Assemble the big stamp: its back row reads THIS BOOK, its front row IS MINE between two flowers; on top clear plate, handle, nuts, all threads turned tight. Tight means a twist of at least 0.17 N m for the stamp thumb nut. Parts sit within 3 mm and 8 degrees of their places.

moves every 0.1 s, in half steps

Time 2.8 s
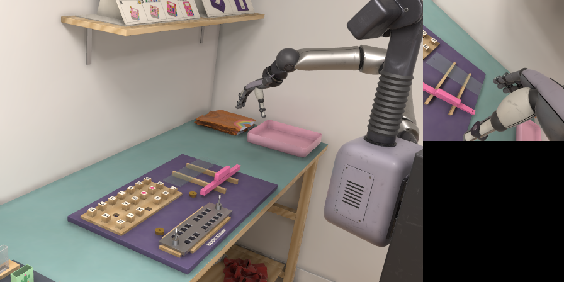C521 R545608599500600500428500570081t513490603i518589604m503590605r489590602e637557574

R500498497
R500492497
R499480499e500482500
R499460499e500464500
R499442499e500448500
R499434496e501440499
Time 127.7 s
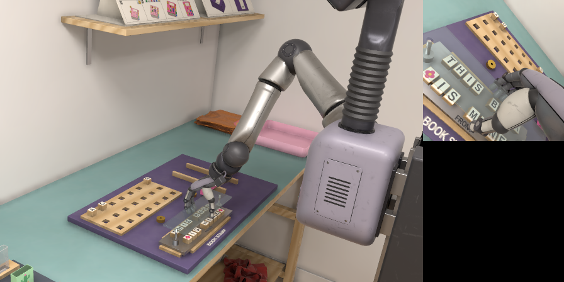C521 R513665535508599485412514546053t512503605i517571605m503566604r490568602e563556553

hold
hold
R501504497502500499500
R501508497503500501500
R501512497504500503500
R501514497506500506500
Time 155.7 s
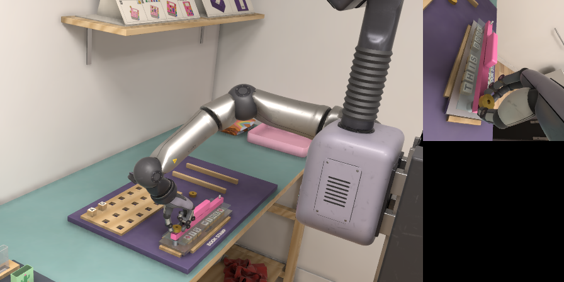C521 R499663509500600500589500546017t513524604i520554605m505553605r492536547e533584531

R501500497500654500500
R502500499500656500500
R502498499500656500500
R502498499499656498500
R502498499499654498500
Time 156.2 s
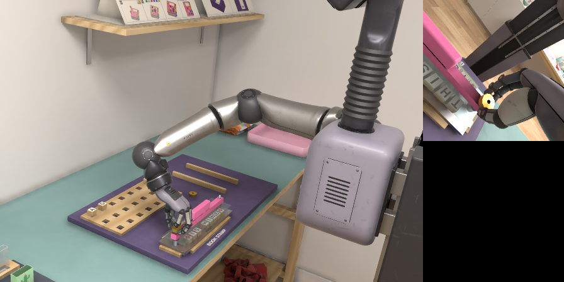C521 R498663509499600500584501446017t513524604i520554605m505553605r492536547e539588542

R502498499499650498500
R502498499500640500500t502508498i499496499m500497499
R503498496500608500500t501503500i500499500m500499500
R503498496498566501500t500499500i500501500m500501500
R503498496498504501500t500498500i500502500m500502500
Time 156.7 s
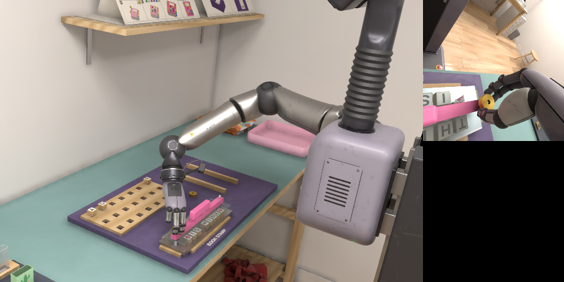C521 R498663509500600500519500402018t512523604i520555605m505554605r492536547e552585555

R501498497500446500500t501497500i500504500m500503500
R501496497500398500500t501496500i500505500m500504500
R501496497500370500500t501495500i500505500m500506500r500499504
R500494496500354500500t500497500
R500494496500348500500t500498500i500502500r500499504
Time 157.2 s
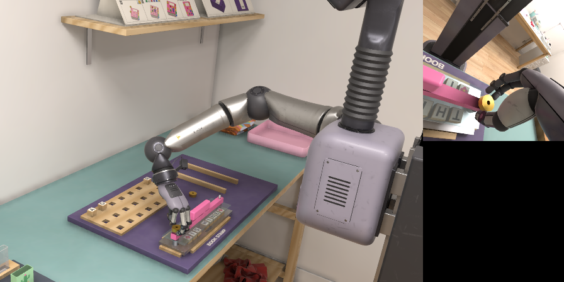C521 R499663509500600500567500426030t513517604i520561605m505560605r492535549e543588547

R501494497502346499500m500502500r500499505
R501496497502344499500
R499496498502344499500r500499504
R499496498502344499500
R499496498502346499500
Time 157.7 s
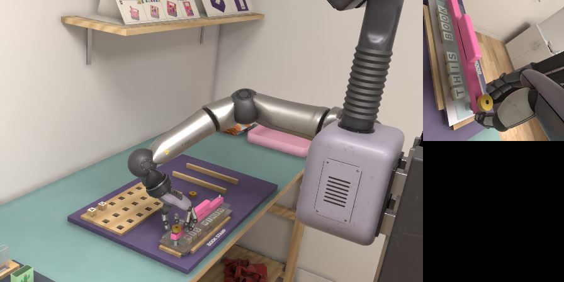C521 R499662509500600499598501521032t512517604i520562605m505562605r492534555e534586533

R502498499502346499500
R502498499502346499500
R502498499500346500500
R501498497500346500500
R502498499500346500500
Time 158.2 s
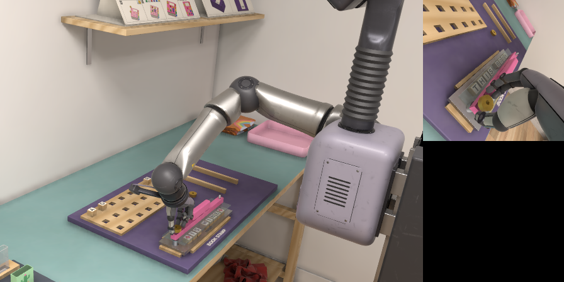C521 R498662509500600500542500591032t512517604i520562605m505562605r492534555e533577531

R501498497500348500500
R503498496500352500500
R503498496500360500500
R503500496500366500500t500502500i500498500m500497500
R503502496500372500500t500504500m500498500
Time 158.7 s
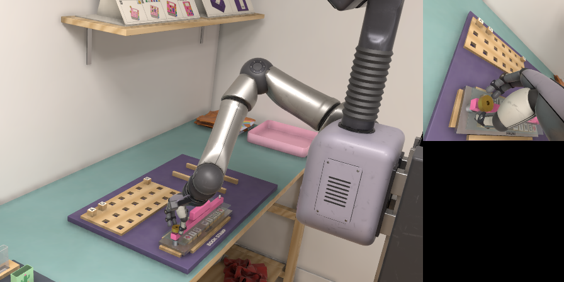C521 R498662509500600500439500579032t512517604i520561605m505562605r492534555e540566537

R503502496500382500500t500503500i500497500m500498500
R504502498500404500500t500510500i500490500m500491500
R504502498501432502500t500502500i500499500m500499500
R502500499501460502500t501507499i499497499m500496499r500500498
R501500497500480500500t500501500i499498500m500499500r499500500
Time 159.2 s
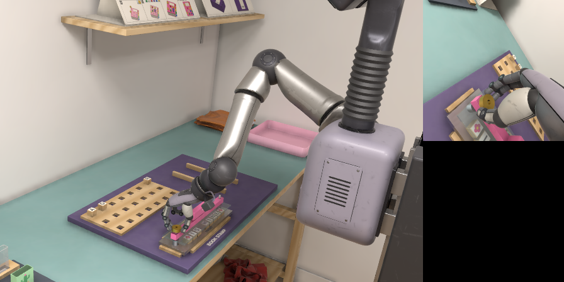C521 R499663509500600500405500530021t513523604i520556605m505557605r492534555e547562544

Rt500505499i499495499m500496499r500500499
Rt500508498i499493499m500495499r500500498
Ri500495499
Rt500506498i500497499m500497499r500500498
R502500499500506500500r500500498
R500500500500534500500r500500498
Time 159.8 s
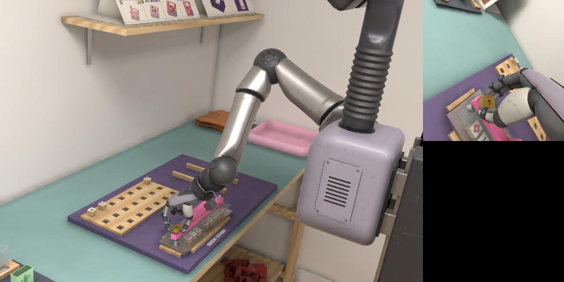C521 R499663509500600500404500527018t513524604i520554605m505556605r492534552e548562544

R499500498500566500500r500500498e473518478
R499500498500596500500
R501498497500612500500r500500498
R502498499502624499500
R502500499502632499500t501508499i499497500m500496499r500501498
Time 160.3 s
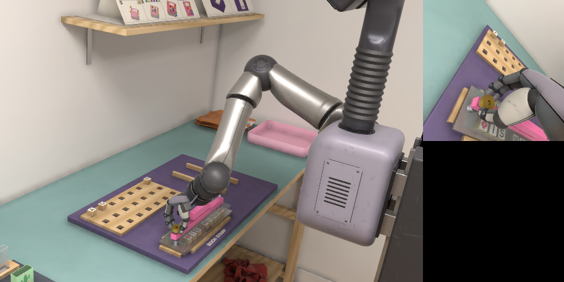C521 R498663509500600499428501569018t512524604i520554605m505555605r492534550e541566538

R502500499502640499500t501509498
R504500498502646499500t502511497i499496499
R504500498500652500500r500501499
R504500498500654500500t502512497i499495499m500495498
R503500496500654500500r500501499
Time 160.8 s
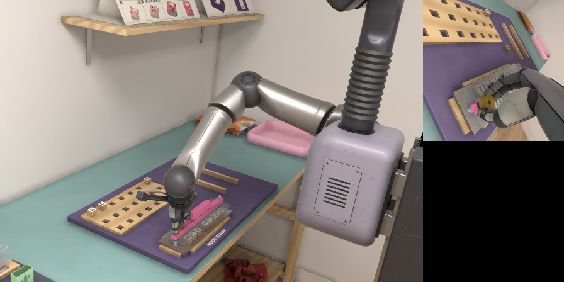C521 R498663509499600500526500597018t512524604i520553605m505555605r492535547e534576531

R503500496499654498500
R503500496499654498500
R503500496499654498500
R503500496500654500500
R503500496500656500500
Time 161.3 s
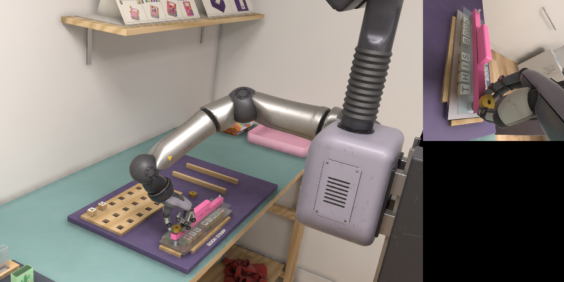C521 R498663509500600500596500527017t513524604i520554606m505555605r492536547e533586532

R503500496500656500500
R501500497499656498500
R501500497499656498500
R501500497500654500500
R501498497500650500500
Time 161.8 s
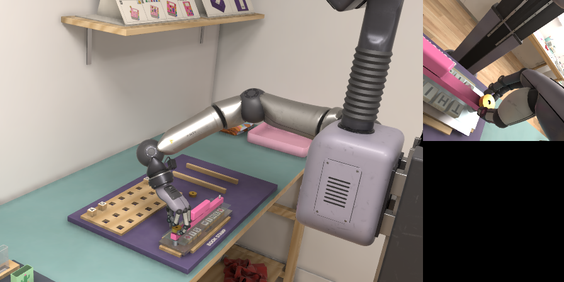C521 R499663509500600500578500438017t513524604i520554606m505555605r492536547e542588545

R501498497498640501500t500508498i500496499m500496499
R501498497498608501500t500503500i500499500m500499500
R501498497498566501500t500499500i500501500m500501500
R501498497500504500500t501498500i499503500m500502500
R499498498500446500500t501497500i499504500m500503500
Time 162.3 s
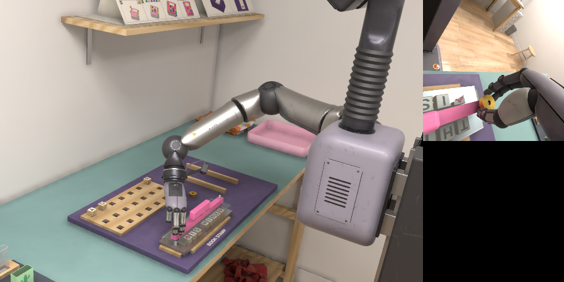C521 R499663509500600500514500401021t512522604i520555606m505556605r492536547e553585556

R498496496500398500500t501496500i500505500m500504500
R498496496500370500500t500495500i500507500m500505500r500499504
R500494496500354500500i500505500
R501494497500348500500r500499504
R501494497501346497500r500499505
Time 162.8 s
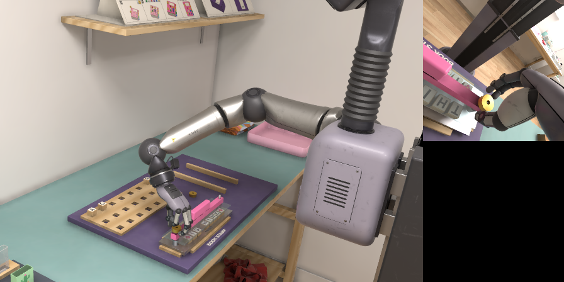C521 R499663509499600500581501442032t513517604i520562606m505562605r492535551e540588544

R501496497502346499500
R501496497502344499500
R501498497502344499500r500500502
R501498497502344499500
R502498499502346499500
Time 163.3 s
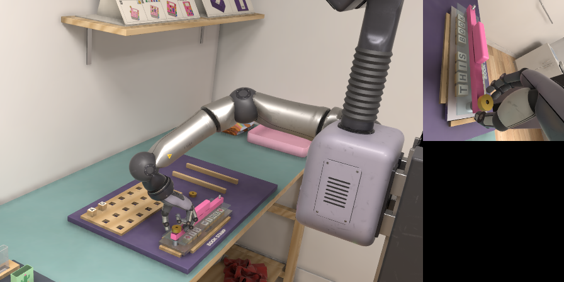C521 R499663509499600499595501531033t513517604i520562606m505562605r492534555e533585532

R502498499502346499500
R502498499502346499500
R501496497502346499500
R501498497500346500500
R501498497500350500500
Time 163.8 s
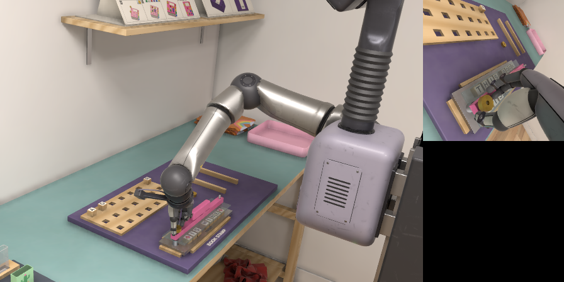C521 R498663509500600500522500598033t513517604i520563606m505562605r492534556e534575532

R501498497500354500500
R503498496500360500500e544452545
R503500496500366500500i500498500
R503502496500372500500t500505499i500496499m500498499r500500499
R504502498500382500500t500503500i500495500m500497500r500500499
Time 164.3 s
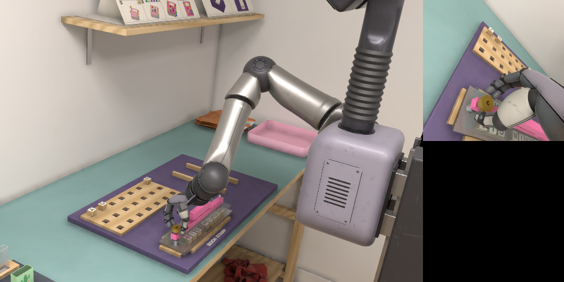C521 R498663509500600500427500568031t513517604i520561606m505562605r492534556e542566540

R504502498500404500500t500511500i500494500m500489500r499500500
R504502498500430500500r500500501
R501502497500458500500t500503500i500494500m500496500
R501500497i500498499
Rt499505498i500497499m500498498r500500499e505506509
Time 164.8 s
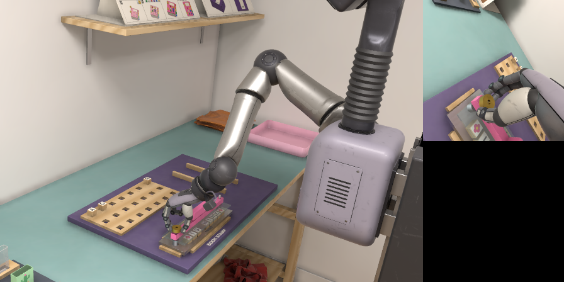C521 R499663509500600500404500527019t513523605i520555606m505555606r492534556e548562545

Rt500510497i500496498m500495498r500500497
Rt500508498i500497499m500496499
hold
R499498498500506500500r500500498
R499498498500534500500t499506498m500495498r500500498
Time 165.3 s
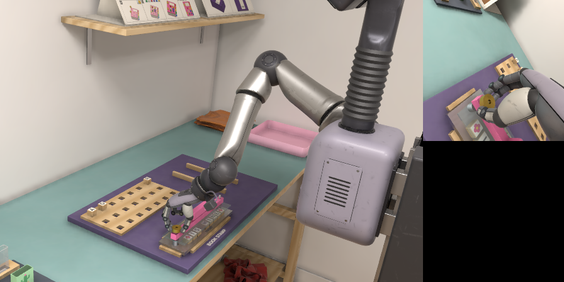C521 R499663509500600500403500526018t514524604i520555605m505555605r492534553e548563546

R499500498500566500500r500500498
R499500498500596500500
R500500500502612499500r500500498
R500498500502624499500e452540455
R502498499502632499500t501509498i499498500m500496499r500500498
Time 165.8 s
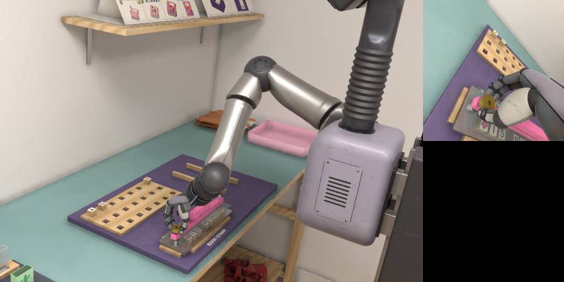C521 R498663509500600499434501575018t512523604i520553605m505554605r492534550e541567539

R502498499502640499500t502510498r500501498
R502500499502646499500t502511497i499497499m500495498
R504500498502650499500t502512497
R504500498500654500500m500494498r500501499
R504500498500654500500
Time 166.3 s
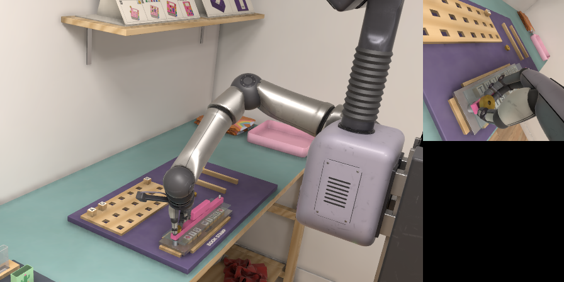C521 R498663509500600500526500597017t512524604i520553605m505554605r492535548e534577532

R503500496500656500500r500501499
R503498496500654500500
R503498496499654498500
R501500497499654498500
R501498497499656498500
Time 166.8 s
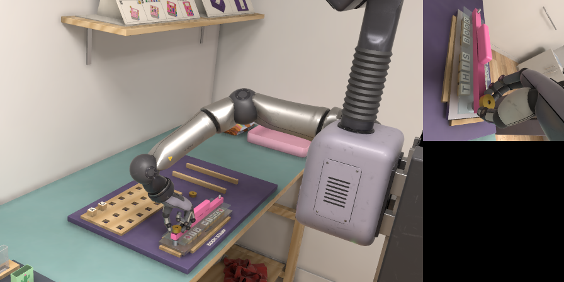C521 R498664509499600500596501527017t513524604i520554605m505554605r492536547e533587533

R501498497500656500500
R501498497500656500500
R501498497500656500500t500507498i500497500m500495498
R501498497499654498500
R501498497499650498500
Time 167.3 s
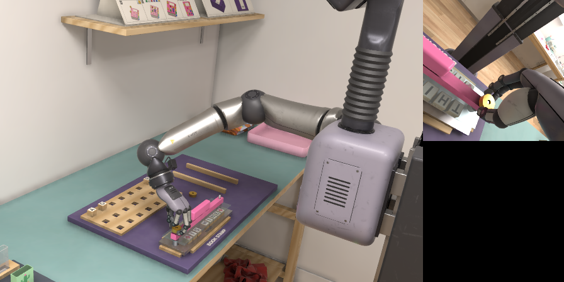C521 R499664509499600500572501430018t513524604i520554605m506554605r492536547e543589546

R501498497499640498500t500506499i499498500m500497499
R501498497499608498500t500502500i499500500m500499500
R499498498497566499500t500499500i500501500m500501500
R499498498498504501500t501498500i500503500m500502500
R499498498500446500500t501497500i500504500m500503500
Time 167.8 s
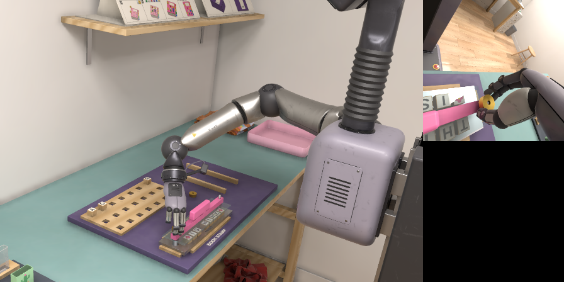C521 R499663509500600500515500401021t512522604i520555606m506556605r492536547e553587556

R499496498500398500500t501496500i500505500m500504500
R500496496500370500500t500496500i500506500m500505500r500499504
R500494496500356500500r500498505
R500494496500348500500r500498506
R501494497502346499500t500499500r500499505
